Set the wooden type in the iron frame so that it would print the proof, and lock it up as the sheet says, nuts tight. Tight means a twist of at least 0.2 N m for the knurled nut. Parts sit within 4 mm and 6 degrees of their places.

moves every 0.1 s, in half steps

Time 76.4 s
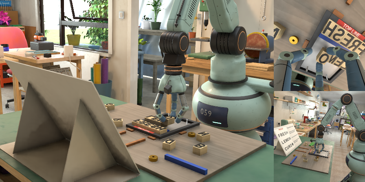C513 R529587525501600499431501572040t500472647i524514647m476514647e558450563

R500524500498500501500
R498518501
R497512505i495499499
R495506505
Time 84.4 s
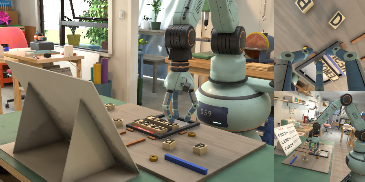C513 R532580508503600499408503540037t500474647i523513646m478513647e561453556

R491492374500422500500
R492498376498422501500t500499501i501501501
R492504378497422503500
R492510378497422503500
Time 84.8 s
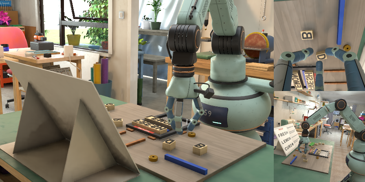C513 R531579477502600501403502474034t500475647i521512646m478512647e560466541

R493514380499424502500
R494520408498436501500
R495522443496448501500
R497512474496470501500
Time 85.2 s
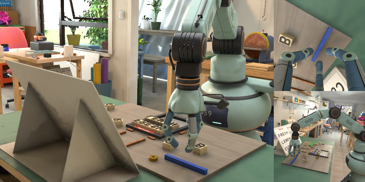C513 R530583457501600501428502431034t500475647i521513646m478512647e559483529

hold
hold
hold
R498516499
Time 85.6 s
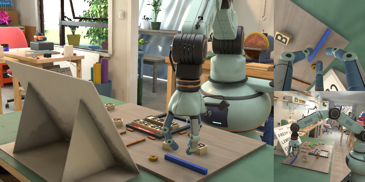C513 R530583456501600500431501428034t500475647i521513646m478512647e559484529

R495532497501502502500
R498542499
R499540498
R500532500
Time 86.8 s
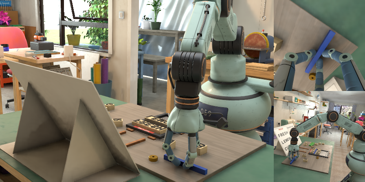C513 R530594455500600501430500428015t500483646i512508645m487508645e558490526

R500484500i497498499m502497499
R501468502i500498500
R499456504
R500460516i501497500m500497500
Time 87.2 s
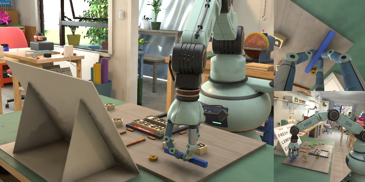C513 R530588456500600500430500428013t500483646i510508645m489508645e559486527

R500472539
R501480572
R502482601
R504486615502502499500
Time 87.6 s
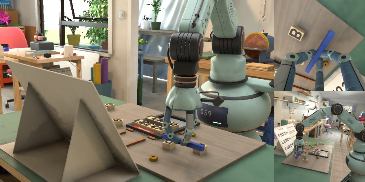C513 R529583467500600500430500428013t500483646i511507645m489507645e559472537

R505490619
R504494615t500505498i501497500m499497500
R504496615
R502498615502502499500
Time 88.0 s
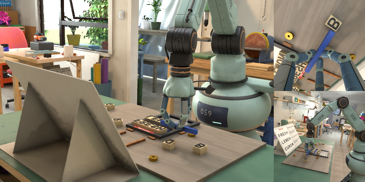C513 R530581496500600500430500429013t500483646i511507645m489507645e560458551

R502500615
R504502615
R503504613
R503508613502502501500
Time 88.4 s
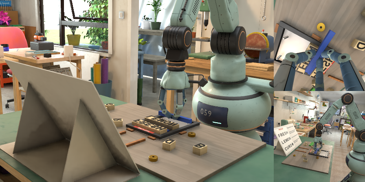C513 R530582522500600500429500430013t500483646i511507645m489507645e561449563

R503514611
R502516584
R501516549
R500512523
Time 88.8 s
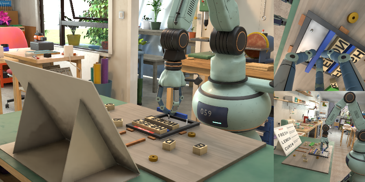C513 R530585540500600500428500430013t500483646i511507645m489507645e560446570

hold
hold
R500500500
R500502500
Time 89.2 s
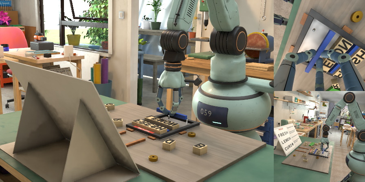C513 R530585541500600501428501430013t500483646i511507645m489507645e560446570

R502508499508502506500
R502514499516504512500
R501520498511504510500
R501522498
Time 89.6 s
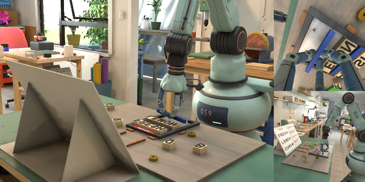C513 R530588541494599508427501432013t500483646i511507645m489507645e559448566

R503518497
R505510495
R503508497497500497500
R500508500492500494500
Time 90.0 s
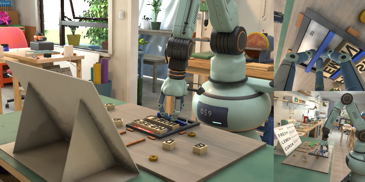C513 R531591541494600508427501432014t500483646i511507645m488507646e558450564

R499510502489500490500
R497510503489500490500t500504498i501498500
Rt500501500i500499500m500499500
Rt500499500i501501500m499501500
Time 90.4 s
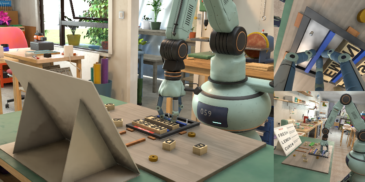C513 R531593541500600501427501432014t500482646i511507645m488507646e555451565

Rt500497500i503502500m497502500
Rt500497500m496502500
hold
Ri503501501m497501501
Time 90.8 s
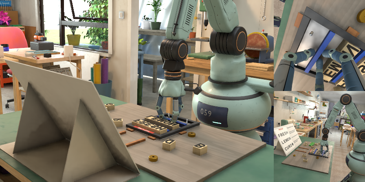C513 R531593541500600501427501432021t500479647i514509645m485509646e555451565

Ri503501501m497501501
Ri503501501
Ri503501501
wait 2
R501484502
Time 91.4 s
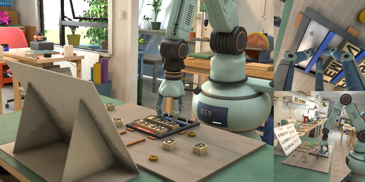C513 R531593541500600501427501432025t500479647i518510647m482510647e555451565

R501470504t500505500i496498500m504498500
R509474510499496498500t500504498i495497498m505498498
R517488518499494498500t500504500i496498500m504498500
R523500523t500503499i496498498m504498498
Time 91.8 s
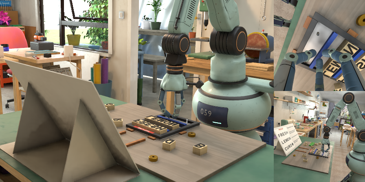C513 R533588544501600501429501430017t500483646i514508646m486508646e558447569

R523510523t500501501i500500501m500500501
R514520513t500502499i497498499m503498499
R505524503t500499501i501500501m499500501
R494518493
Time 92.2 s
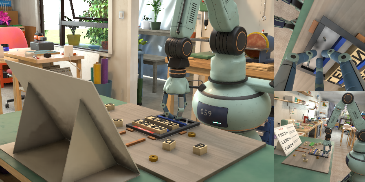C513 R536592546501600501429501430013t500485646i512507646m488507646e557448568

R484508486t500499501
R481500482
R481498482
R481500482
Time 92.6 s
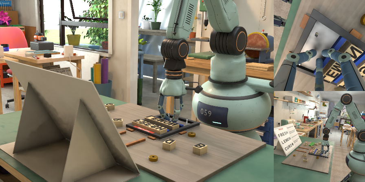C513 R532593543501600501429501430015t500484647i513507647m487507646e556450566

R481502482
R481500482
R483500484
R489500489
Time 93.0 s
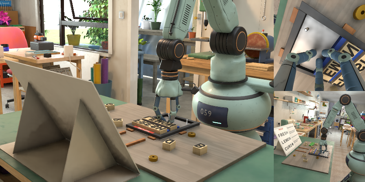C513 R528593538501600501429501430015t500484647i513507647m487507646e554451565

R492500492
R498498499
R503498503
R505500505i500501500
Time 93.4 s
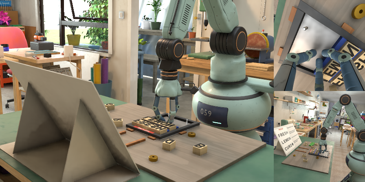C513 R528592538501600501429501430015t500484647i513507647m487507646e554451565

hold
hold
hold
R500494500
R500484500
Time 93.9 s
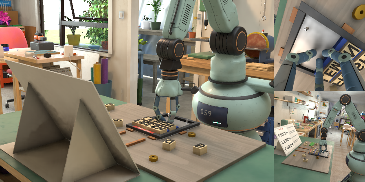C513 R528592538501600501429501430016t500484647i513508646m487507646e554451565

R500468500
R498454501t500495500i505503500m495503500
R486460510503496497500t500483500i516509500m484509500
R466470521507492494500t500483500i516509500m484509500
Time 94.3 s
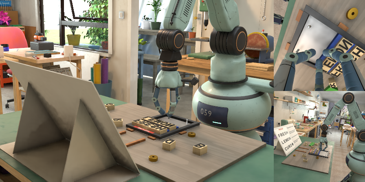C513 R527584539502600502429502429026t500478647i518510646m482510646e558447570

R438476539508488492500
R414476556510486491500m494504500
R405480563512486491500
R405486563512484493500
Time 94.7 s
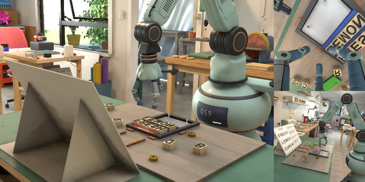C513 R512579548507599507436510424052t500466647i529517647m470517647e551449574

R403490563512484493500
R405494563512486493500
R405498563513486494500
R405500563515486494500
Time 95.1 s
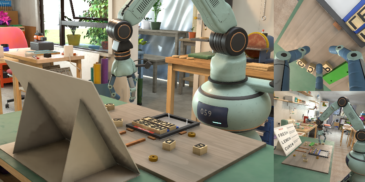C513 R488577564513597518447522418053t500466647i530517647m470517647e539456576

R405504563515484494500
R408510560513484494500
R431516545512488497500
R458518528510490497500
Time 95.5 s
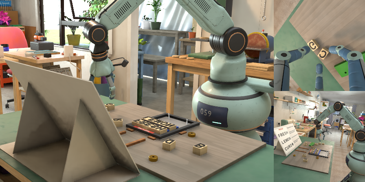C513 R470578576515595529458532415053t500466647i530517647m470517647e527466578

R480512511
hold
hold
hold
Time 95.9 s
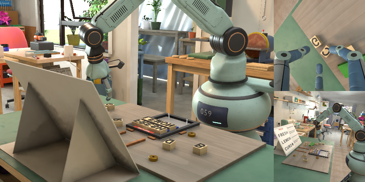C513 R467580578515594531460534415053t500466647i530517647m470517647e525469578

R502516499502502499500
R502532501
R502542501502502499500
R501540502500502500500
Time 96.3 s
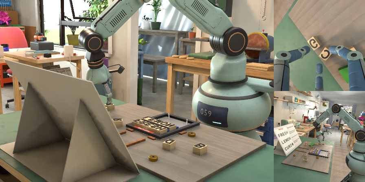C513 R467586578516593532459536416053t500466647i530517647m470517647e522472577

R500534500
R500520500t500506500i496498500m504498500
R500510500
Ri496498500m504498500
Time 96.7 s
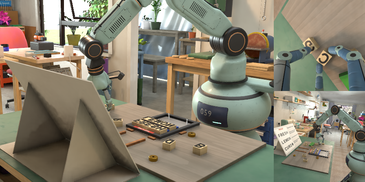C513 R468591578516593532459536416049t500469647i529516647m471517647e521475576

R500500500i499499500
Rt500504499i496497499m505497499
Rt500501500i498499500m502498500
R500498500t500504499i496498499m504498499
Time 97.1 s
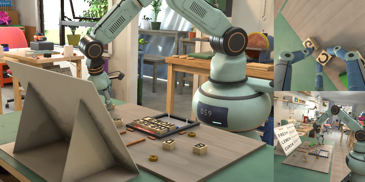C513 R468591578516594532459535416040t500474647i525514646m475514646e521475577

R500492500t500499500i498500500m501500500
R500484500
R500470500
R504458499500504500500m502500500
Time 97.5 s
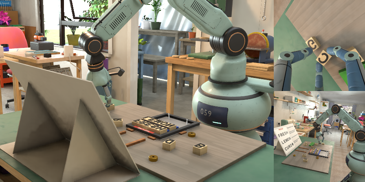C513 R467587578516594532459535416040t500473646i525514647m475514647e522473577

R516460491500526500500i498499500
R534470481500550500500i497499500
R562478463500572500500
R592482449500588500500m503500500
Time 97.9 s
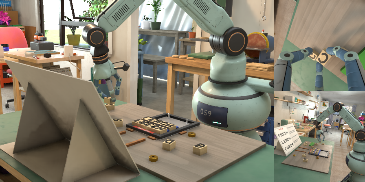C513 R479579572526594523426535442040t500473646i525514647m475514647e526467578

R605486443499594498500
R604492441498596499500
R604496441498596499500
R607500443499596498500i497500499m503499499
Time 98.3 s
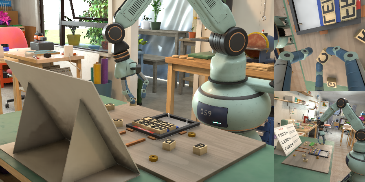C513 R502578559534594500406534505040t500473646i525514647m475514647e536457578

R609508442499596498500m504499499
R603514445498592501500
R578518459498580501500m504499498
R550518476498564501500i496500499
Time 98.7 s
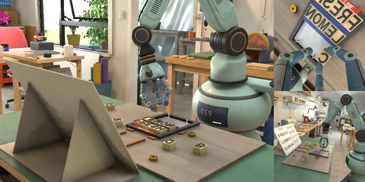C513 R521581549528594481424533556040t500473646i525514647m476514647e548449579

R522512490499536498500
R506504498
hold
R500500500498500501500i496499499
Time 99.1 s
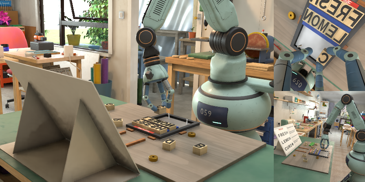C513 R524582548525594477435534568040t500473646i525514647m476514646e549448579

hold
Rm504499499
R500502500i495499498
R502514499498500501500
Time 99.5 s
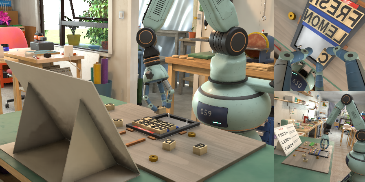C513 R524583548525594476435534567039t500473646i524514647m476514646e549448579

R504526501496498501500
R502528501496498501500
R501526502
R497520503
